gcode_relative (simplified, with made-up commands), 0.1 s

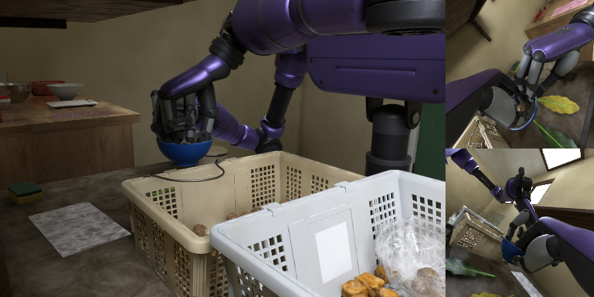R 562 -287 156, 38 66 -64, 32 55 77, 5, tips 26 66 217, 41 95 219, 11 97 219, -17 75 98, -39 73 88. L 588 -223 156, 0 0 -100, -83 55 0, 34, tips 26 -51 219, 42 -112 220, 11 -111 219, -17 -70 114, -37 -69 103. Camera 1055 627 395, -54 -80 -25, -83 56 0

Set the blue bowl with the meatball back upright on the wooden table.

T1 G91 G1 X0.0 Y0.0 Z0.0 A0.0 B0.0 C0.0 S0.0
T2 G91 G1 X0.0 Y0.0 Z0.0 A0.0 B0.0 C0.0 S32.9
T2 M100 (thumb) 0.4 2.3 -0.2
T2 M100 (index) -0.3 -2.5 -0.3
T2 M100 (middle) 0.0 -2.1 0.2
